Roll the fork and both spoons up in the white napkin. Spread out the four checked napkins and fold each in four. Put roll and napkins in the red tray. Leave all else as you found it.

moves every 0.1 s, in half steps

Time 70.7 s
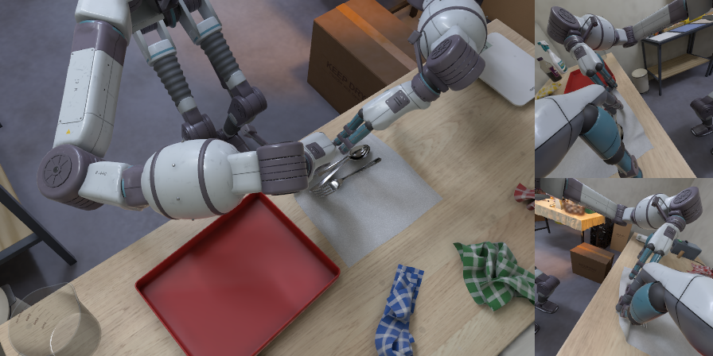C561 R516723382485597521581500559000t518555652i531559654m503560654e401707365 L553723409485597521581500559119t521514652i530370653m506370654e607707514

L495502506496500496500t501490501i499505501m500506500
L495502510492500495500t500488501i499508501m500509500
L493502509491498493500t500489500i500509500m500510500
L493504511491498493500t500490500i500510500m500511500e508494525
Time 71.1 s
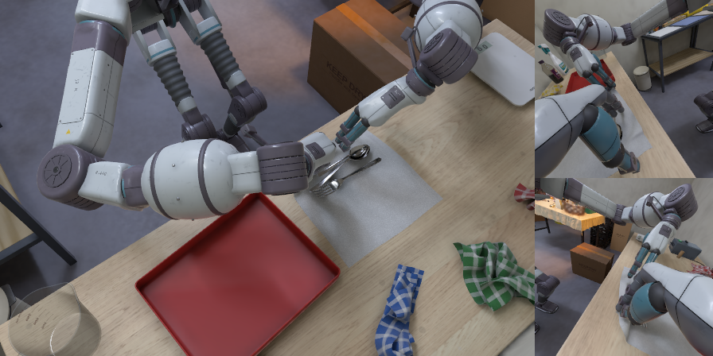C561 R516723382485597521581500559000t518555652i531559654m503560654e401707365 L552724410489598515580500559097t521499653i530381655m506381654e608707517

L491502511491498493500t500490500i500510500m500511500
L493502511491498493500t500489500i500510500m500511500
L491504511491498493500t500489500i500510500m500511500
L491506513491500493500t500490500i500510500m500511500
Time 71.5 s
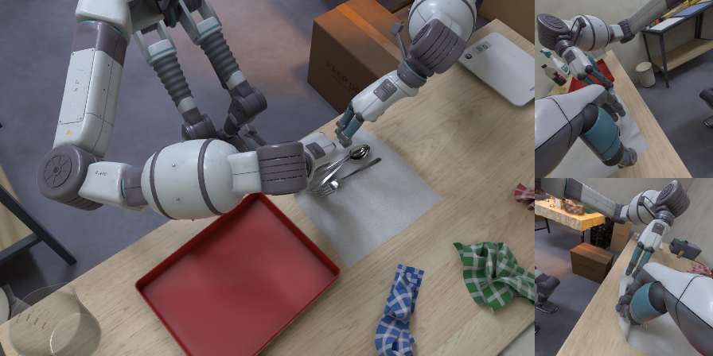C561 R516723382485597521581500559000t518555652i531559654m503560654e401707365 L550725412494599509580500560071t522486653i530394655m506396654e609706521

L491506513491500493500t500491500i500511500m500511500
L493506511491498493500t500492500i500511500m500510500
L493506509492498495500t500492500i500511500m500510500
L493506509494500495500t500491500i500511500m500505500
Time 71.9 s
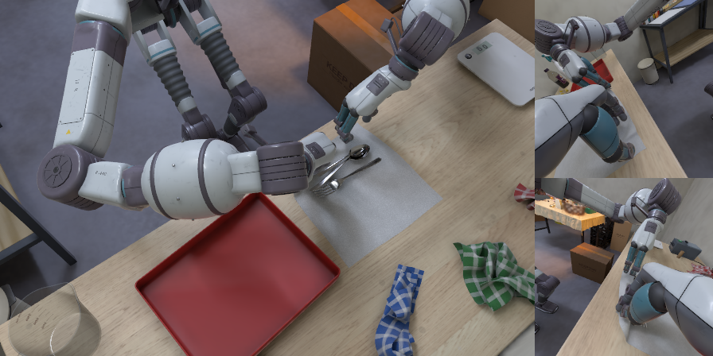C561 R516723382485597521581500559000t518555652i531559654m503560654e401707365 L549726415498600502579500561047t521476653i530408655m506409654e610707526

L495506508494500497500t500498500i500505500m500505500
L498506504496500498500t500497500i500504500m500504500
L498508504498500498500i500502500m500501500
L498508502t501490498i500507498m500502499
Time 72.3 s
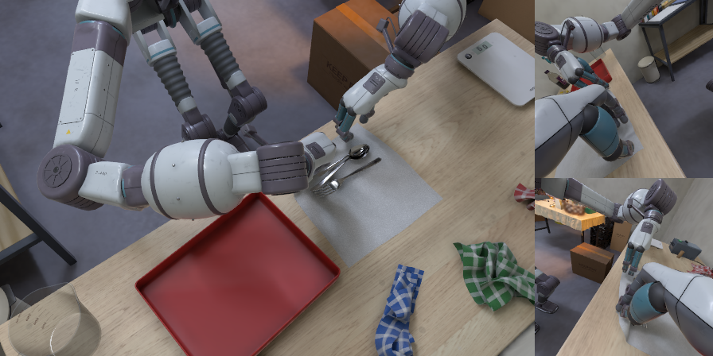C561 R516723382485597521581500559000t518555652i531559654m503560654e401707365 L548727415500600500579500561038t522472653i530414655m506412654e610707528

L498508502t500498500i500501500m500501500
L500508500i500499500
L500510500
L500512500
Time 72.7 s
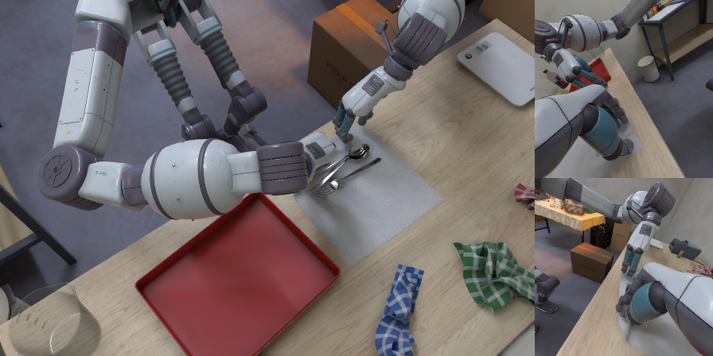C561 R516723382485597521581500559000t518555652i531559654m503560654e401707365 L548729416500600500579500561035t522470653i530414654m506413654e610708529

L500512500
L500510500
L500510500
L500510500
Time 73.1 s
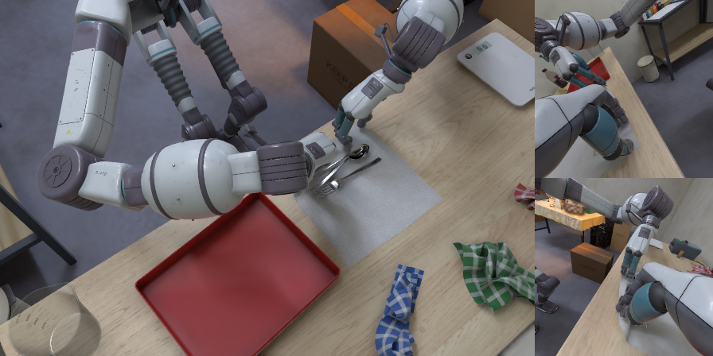C561 R516723382485597521581500559000t518555652i531559654m503560654e401707365 L548732416500600500579500561035t522470653i530414654m506413654e609709529

L500508500
L500506500
L500506500
hold
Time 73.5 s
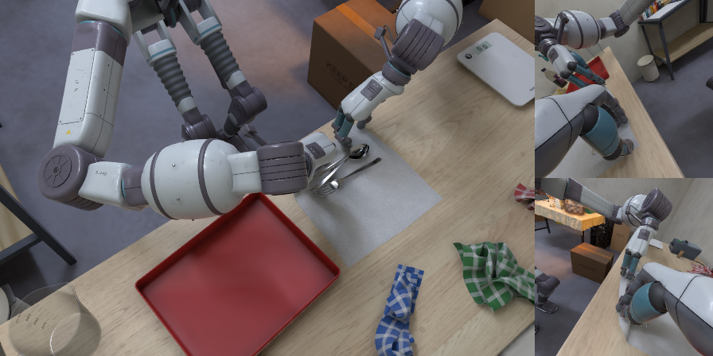C561 R516723382485597521581500559000t518555652i531559654m503560654e401707365 L548733416500600500579500561035t522470653i530414654m506413654e609710529

hold
hold
L500504500
hold
L500506500
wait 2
Lt500501499
hold
Lt500501500i501499501
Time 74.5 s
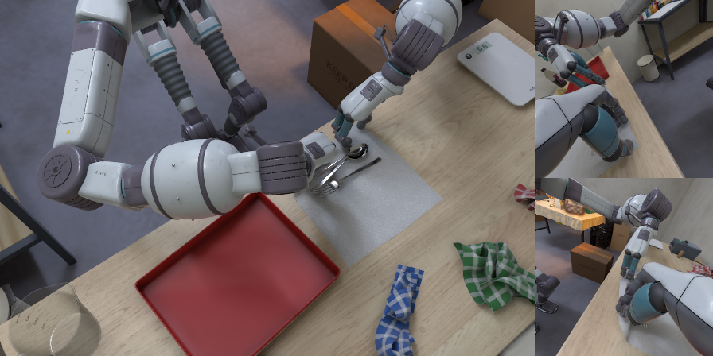C561 R516723382485597521581500559000t518555652i531559654m503560654e401707365 L548733415500600500579500561036t521470653i529415654m506414654e609710529

hold
Lt500497500i500501500m500501500
Lt501492499i500504499m500503499
Lt501493499
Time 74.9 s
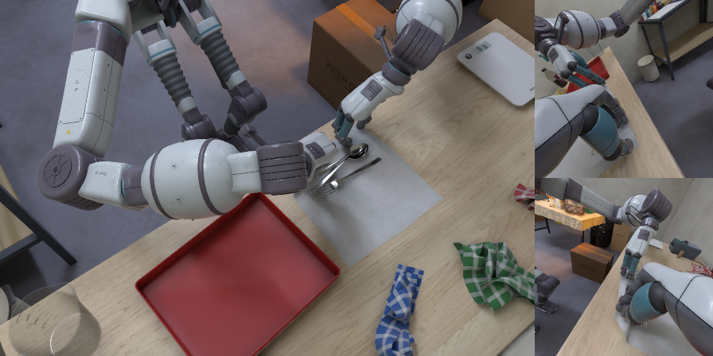C561 R516723382485597521581500559000t517556652i531559654m503560654e401707365 L548733416500600500579500561030t522467653i530417654m506416654e609710530

Lt500496500i500502500m500501500
Lt500500501
Lt500501500
Lt500501500m500501500
Rt504496502i499505501m502505501 L500506500
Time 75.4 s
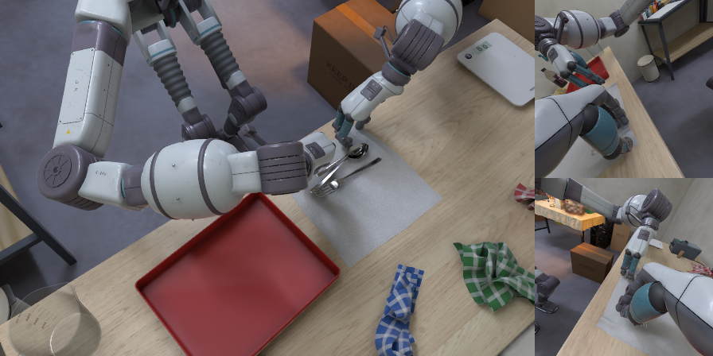C561 R515723382485597521581500559000t517556652i531559654m503560654e401707365 L548733415500600500579500561028t522465653i530418654m506416654e609710529

Lt500493498i500505499m500504499
Rm502503500 L498506500t502481495i500512497m500507498
Rt503496501i500501500m501502500 Lt503471490i500518494m500510497
Rt503497500 L498504498t503476491i500516494m500509497
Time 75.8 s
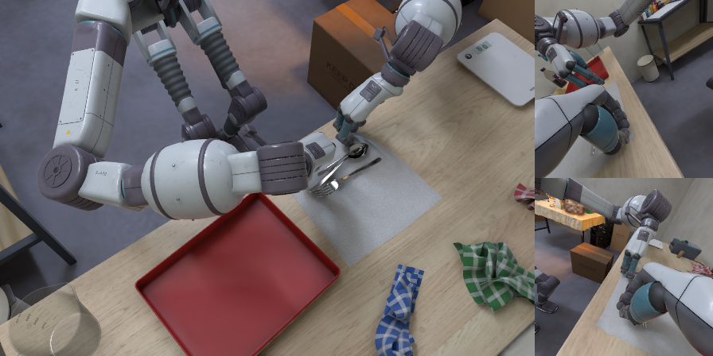C561 R516723382485597521581500559000t518554653i530564655m505565655e401707365 L548734415500600500579500561001t523448648i530429651m506423652e609710529

Rt502499499i500500499m500500499 L498502498i499511496m500507498
Rt502501499i500499499m500499499 L496504498t501488495m500505499
Rt502502499i500498499m500498499 Lt501487496i499513496m500504500
Ri500498500 L498506498t502486495i500514496m501504500
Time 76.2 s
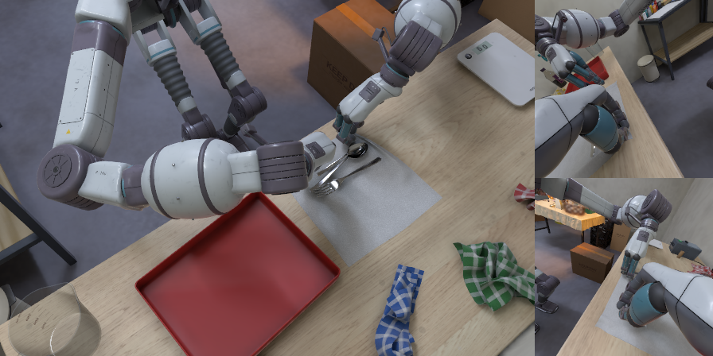C561 R516723382485597521581500559000t519552652i531565654m506565654e401707365 L547733415500600500579500561000t522444647i529430652m506430651e609710529

L498506498t503485494i500514495m501505499
L496506498t503484493i500515494m500506498
L496506498t503483493i500515494
Lm500505498
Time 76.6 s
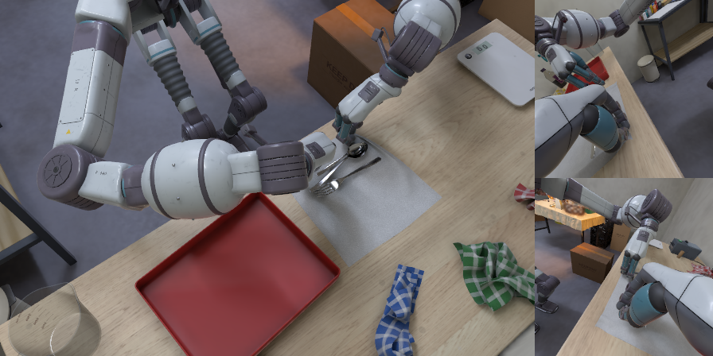C561 R516723382485597521581500559000t519552652i531564655m506564654e401707365 L547733415500600500579500561000t522444648i530432652m506432651e609710528

L498506498t503482492i499516494m501505498
Li499516494m501506498
Lt503481492
Li500516493m500506498
Li499517493m500506498
Lt503480491m500507498
hold
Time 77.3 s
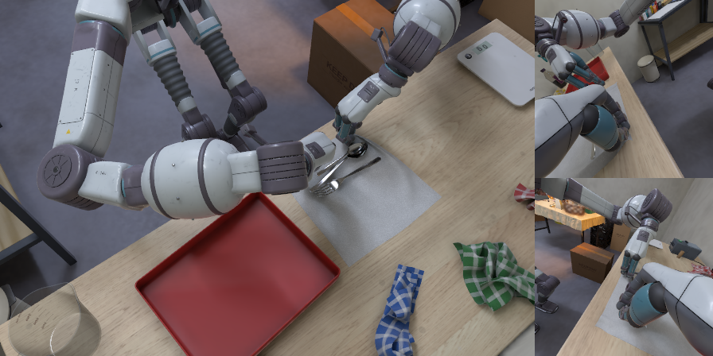C561 R515723382485597521581500559000t519552652i531564655m506564654e401707365 L546733415500600500579500561000t522445649i529432653m506433652e609710528

Lt503479490i500518492m501507497
L502506498m501507497
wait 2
Ri500499500 L502504500
L502498500
